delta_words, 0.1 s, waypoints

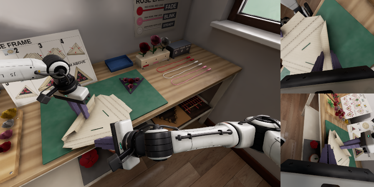R -150 452 189, -74 61 26, -22 -60 77, 2. L -263 479 330, 0 100 0, -97 0 25, 28. Base. Head -6 46. Camera 1273, 0 72 70, 100 0 0

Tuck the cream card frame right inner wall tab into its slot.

R left 3 up 10 away 14 tipnear 12 tipright 4 open 1 L down 1 near 1 ccw 1 close 3 B500500500 E498501
